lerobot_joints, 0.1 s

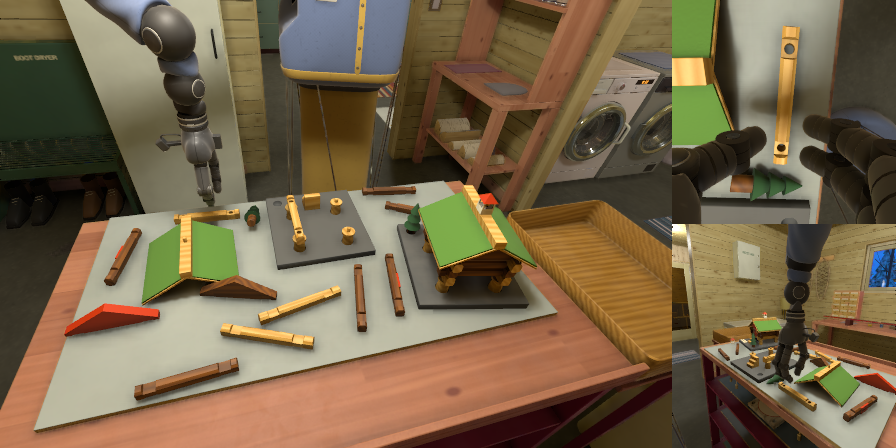R joints 105 53 -124 123 -67 -5 -37, 598 -315 100, 0 0 -100, -97 -25 0, 30, tips 0 -27 177, 15 26 179, -15 25 178. Torso joints 816. Base. Camera 1296 -7 617, -76 1 -65, -2 100 5
{"j1.pos": 104.6, "j2.pos": 52.8, "j3.pos": -123.9, "j4.pos": 123.5, "j5.pos": -66.7, "j6.pos": -4.6, "j7.pos": -37.3, "grip.pos": 20, "thumb_x.pos": 0.0, "thumb_y.pos": -27.0, "thumb_z.pos": 176.8, "index_x.pos": 15.2, "index_y.pos": 25.5, "index_z.pos": 178.6, "middle_x.pos": -15.2, "middle_y.pos": 25.4, "middle_z.pos": 178.4, "t1.pos": 816.3, "forward.pos": 0.0, "left.pos": 0.0, "turn_left.pos": 0.0}

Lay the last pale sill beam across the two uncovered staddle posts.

{"j1.pos": 103.1, "j2.pos": 54.4, "j3.pos": -123.8, "j4.pos": 122.0, "j5.pos": -66.5, "j6.pos": -5.8, "j7.pos": -40.2, "grip.pos": 20, "thumb_x.pos": 0.0, "thumb_y.pos": -27.1, "thumb_z.pos": 177.1, "index_x.pos": 15.2, "index_y.pos": 25.4, "index_z.pos": 178.6, "middle_x.pos": -15.2, "middle_y.pos": 25.3, "middle_z.pos": 178.5, "t1.pos": 817.6, "forward.pos": 0.0, "left.pos": -0.1, "turn_left.pos": 0.0}
